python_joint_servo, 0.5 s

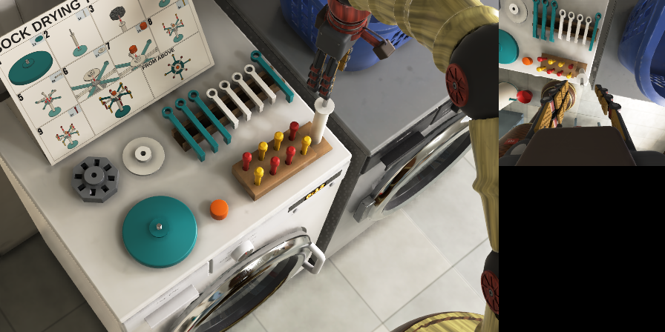R joints 35 27 22 84 0 47 -37, 548 -369 270, 0 0 -100, 3 -100 0, 58. Torso joints 410. Base. Camera 253 343 1496, 22 -35 -91, -78 -62 5
arm.servo_j([0.619, 0.477, 0.387, 1.461, -0.002, 0.814, -0.645])
arm.gripper.move(0.058)
torso.move(0.410)
base.move(0.000, 0.000, 0.000)

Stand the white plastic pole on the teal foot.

arm.servo_j([0.625, 0.494, 0.405, 1.464, -0.002, 0.777, -0.660])
